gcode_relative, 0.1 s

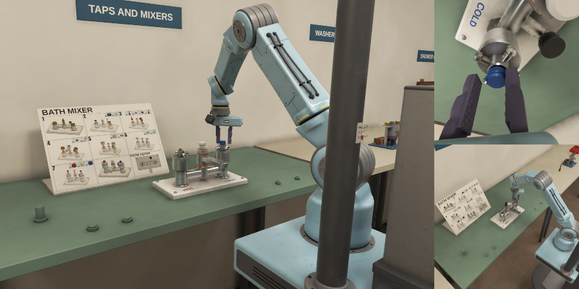R 582 -36 156, 0 1 -100, 70 71 0, 29. Base. Camera -381 664 397, 80 -57 -21, -58 -82 1

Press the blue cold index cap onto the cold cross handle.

G91 G1 X0.8 Y0.7 Z5.0 A0.0 B0.0 C0.0 S34.8
